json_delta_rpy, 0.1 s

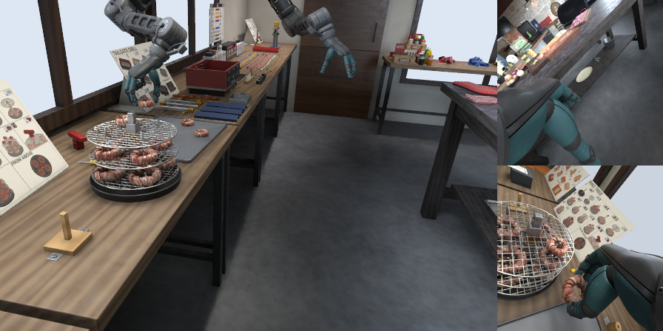R 179 -634 1058, 0 1 -100, -43 -90 -1, 45, tips 15 16 124, 23 77 125, 7 75 126, -11 43 56. L 562 45 1102, 0 0 -100, -100 0 0, 96, tips 15 12 123, 21 -106 124, 4 -106 125, -13 -107 122. Base. Camera 1031 -1449 1368, -45 79 -42, 86 52 5

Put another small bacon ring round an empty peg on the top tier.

{"right": {"position": {"x": 16.8, "y": -13.6, "z": 7.6}, "grip": 0.32}}
